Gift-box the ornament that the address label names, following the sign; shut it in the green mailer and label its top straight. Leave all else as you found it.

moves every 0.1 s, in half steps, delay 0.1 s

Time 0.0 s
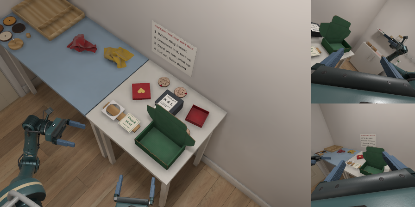C558 R496761335512508599599488489110e516817245 L432782387597507478483461410110e356848376

hold
L497520502504494500500
L490548506511488503500
L476576511516480507500
L460588514519476510500
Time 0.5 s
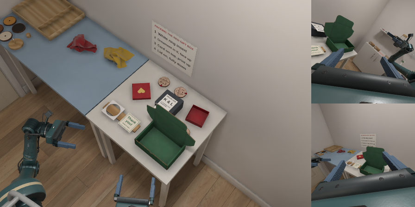C558 R496761335512508599599488489110e516817245 L430789387598509484488465407110e356851372

L440588516521476513500
L426580515520480519500
L416564514518484524500
L411548514516486528500
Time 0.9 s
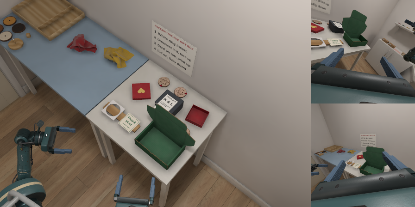C558 R496761335512508599599488489110e516817245 L417806391598520502506479402110e351860354

L411528514515488533500
L423506514511490535500e425456511
L441484513509492536500e414434531
L458464511509494536500e410412545
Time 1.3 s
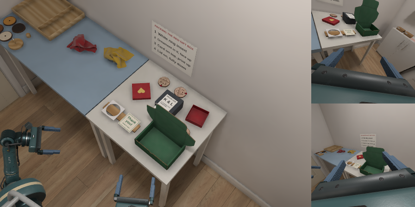C558 R496761335512508599599488489110e516817245 L400811394590541513518492402110e340856350

L477456509506496531500e430410554
L494456506502498524500e456420556
L502470503502500515500
L503486501501500506500
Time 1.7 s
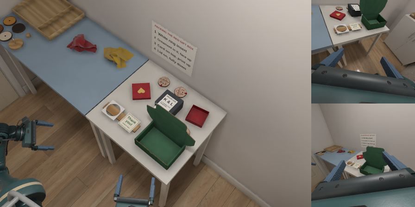C558 R496761335512508599599488489110e516817245 L396802395580558517522500402110e325839360

hold
hold
R500498500 L501498502
R500492500e500492500 L500490500e501490502
R500478500e500478500 L500478500e500478500
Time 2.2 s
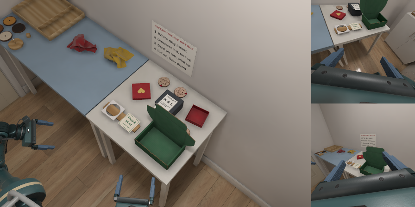C558 R496761335512508599599487489110e516817245 L396801395579559518522500402110e324836363

R500464500e500464500 L500464500e500464500
R500452500e501452502 L500452500e500454504
R500446500e502448503 L500446500e501448509
R500450500e502450503 L500450500e499450505
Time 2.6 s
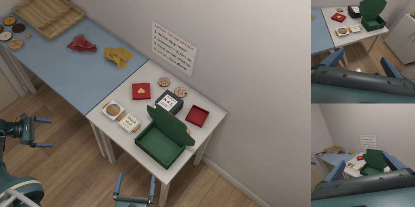C558 R496754335512508599599487489110e516810246 L396794395579559518522500402110e324829363

R500458500e501458502 L500458500e498456501
R500464500e500462500 L500462500e501462497
R500458500e500458500 L500458500e502458499
R500456500e500456500 L500456500e501456502
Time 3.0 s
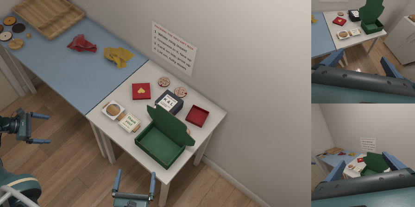C558 R496744335512508599599488489110e516800246 L396785395579559518522500402110e324819364

R500458500e500458500 L500458500e500458500
R500460500e500460500 L500460500e501460497
R500458500e500458500 L500460500e500458500
R500460500e500460500 L500460500e500460500
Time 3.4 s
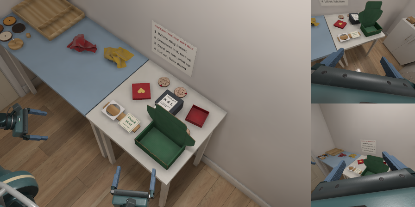C558 R496735335512508599599488489110e516792246 L396776395579559518522500402110e324811364

R500472500e498470497 L500470500e500468493
R500486500e497484495 L500486500e500482488
Le500494493
hold
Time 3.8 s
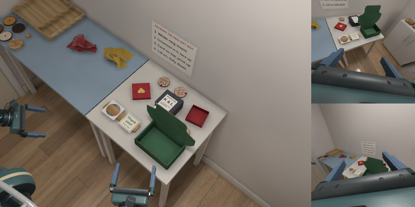C558 R496729335512508599599488489110e516785245 L396770395579559518522500402110e324804362

hold
hold
L500498500
B504502497
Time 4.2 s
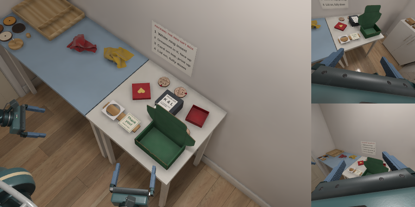C558 R496729335512508599599488489110e516785245 L396770395579559518522500402110e324804363

B512507490
B523513482
B533519473
B542524466
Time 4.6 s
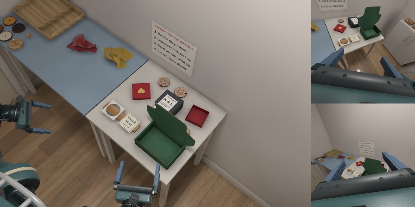C558 R501729337516508598598487485110e517785247 L403770402580558515518500402110e329804369

B549528460
B554530457
B559532453
B560533452
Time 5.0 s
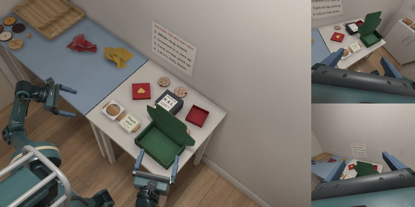C558 R518729347527508596596487474110e524785254 L429770422581559505507500400110e350804397

B560533451
B558532453
B554529457
B547526462
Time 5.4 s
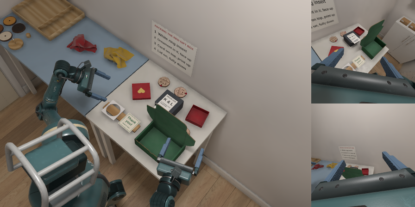C558 R543729356541508591591488460110e535785264 L466770444581559493491500400110e388804434

B540522468
B530517475
B520512483
B510506491
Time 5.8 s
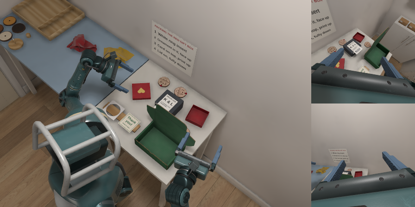C558 R556729358548508587588488453110e540785267 L485770451580559487484500401110e405804446

hold
hold
hold
hold
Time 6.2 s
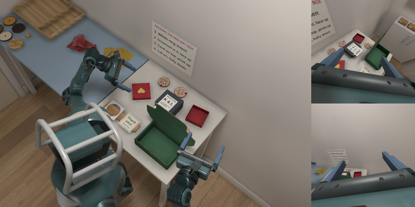C558 R557729358549508587587488452110e541785268 L487770452580559486483500401110e409804449

hold
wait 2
E500512
E500539
E500570
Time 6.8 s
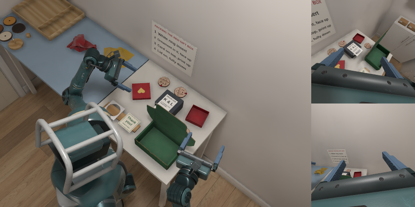C558 R557729358549508587587488452110e541785268 L487770452580559486483500401110e408804449

E500590
E500588
E500563
hold
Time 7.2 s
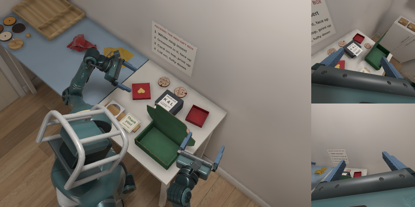C558 R557729358549508587587488452110e541785268 L487770452580559486483500401110e409804449

hold
hold
hold
hold
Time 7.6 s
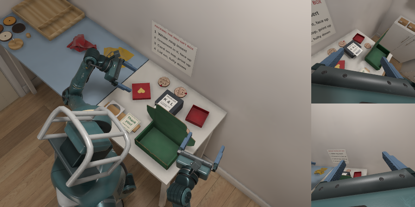C558 R557729358549508587587488452110e541785268 L487770452580559486483500401110e408804449

hold
L509534507505500509460
L517570513512502520460
L520598520518504529460
L514608521521504532460
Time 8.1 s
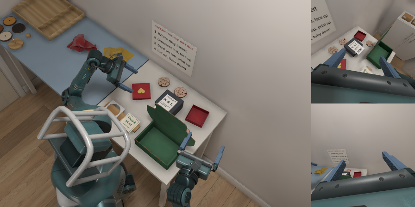C558 R557729358549508587587488452110e541785268 L489777453576564489483503402096e407804448

L506616522520506533462
L494616521518510532500e468494480
L478614521515512529500e464494475
L465612519514516528500
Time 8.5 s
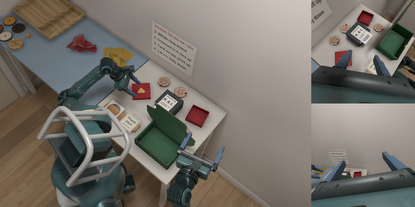C558 R557729358549508587587488452110e541785268 L490803458556582496474513404056e400804443

L448606515509520525500
L434594510504522518500
L416582503497526513500
L407568499493528509500
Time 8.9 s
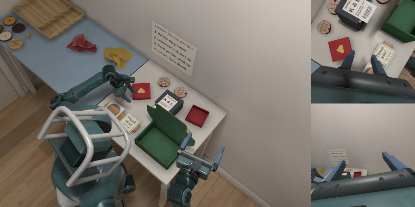C558 R557729358549508587587488452110e541785268 L481823461543590494461513409049e394805436

L397554496488530506500
L397538493484530501500
L412520493484526498500
L436510491487520497500
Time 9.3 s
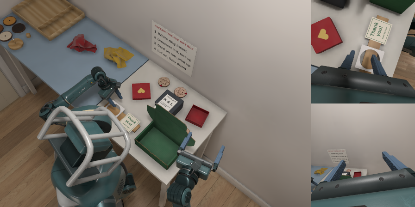C558 R557729358549508587587488452110e541785268 L460835460537590479442505418049e385803423

L466504494491512498500
L488502499
hold
hold
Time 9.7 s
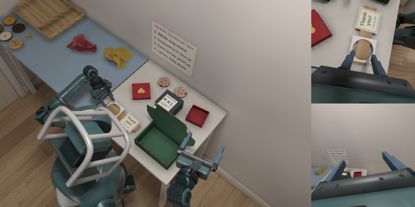C558 R557729358549508587587488452110e541785268 L452836459536588469435500424049e382802420

hold
L514512488
L526526480500500503500
L526530480
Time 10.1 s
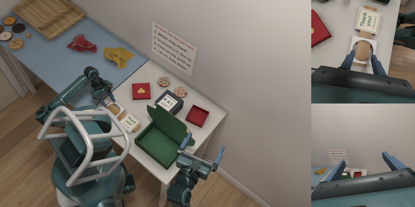C558 R557729358549508587587488452110e541785268 L453838458536588469435500424049e382802420

L518528486
L510526490
L505522496
L501522498
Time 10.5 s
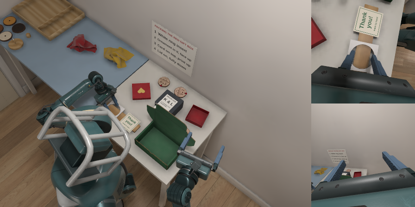C558 R557729358549508587587488452110e541785268 L457843455535589469435500424049e383804419

L500520500500498500514
L500512500
L500504500
hold
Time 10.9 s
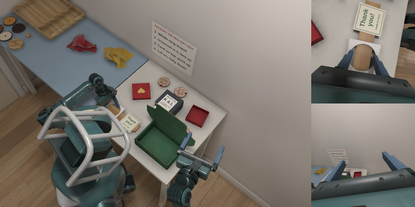C558 R557729358549508587587488452110e541785268 L457847455535589470435500424058e384805418

hold
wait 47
L500484500
L503466502
L524458511498498493500
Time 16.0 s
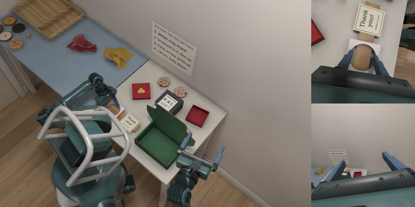C558 R557729358549508587587488452110e541785268 L457844455535589470435500424059e384805418

L550458524493494487500
L577460532489490484500
L595460534489488481500
L605460528491488483500
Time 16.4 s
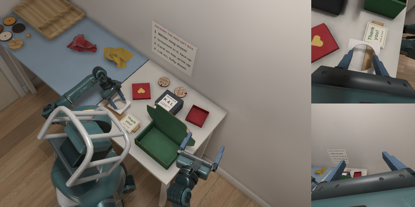C558 R557729358549508587587488452110e541785268 L469836460544584467440501420059e388806426

L607462522492490484500
L610464515493492487500
L611466510493492489500
L609466503496492492500e564498552
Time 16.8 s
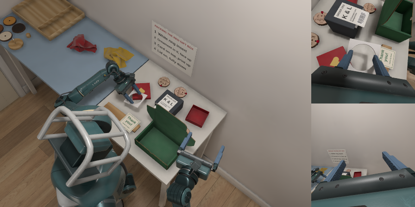C558 R557729358549508587587488452110e541785268 L494827464555576466446502416060e403807442

L608468498498492493500
L609470493498494496500
L607472489498496499500
L609472483500496500500
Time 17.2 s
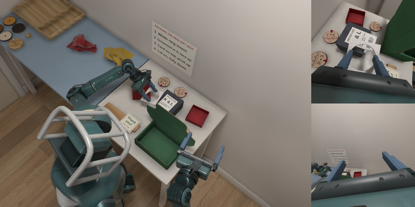C558 R557729358549508587587488452110e541785268 L513821464558574467449502414060e414805451

L608476478500496503500
L600482476502498504500e582462544
L595486475504500505500e589472531
L592492476504500508500e600494514
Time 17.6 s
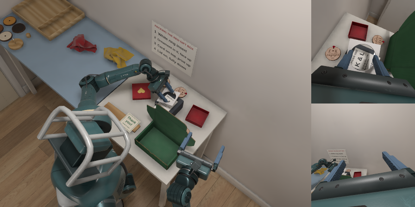C558 R557729358549508587587487452110e541785268 L534817460557576469451501413060e429796462

L591498474506500512500e612514496
L593504471507502513500e623520482
L600512469509502517500e633510472
L591518474509502517500e623500469
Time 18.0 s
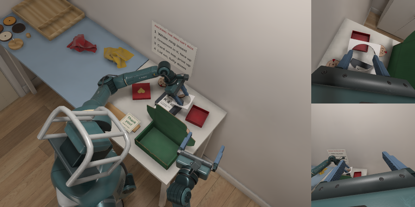C558 R557729358549508587587488452110e541785268 L553817455550582472451500413060e452797462

L573520481508502516500
L547516488507502511500
L522508494
L506504499502500501500
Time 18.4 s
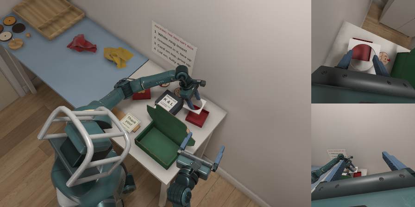C558 R557729358549508587587488452110e541785268 L567820452540588477450500413060e473796456

L500500500
hold
hold
hold
Le498492506
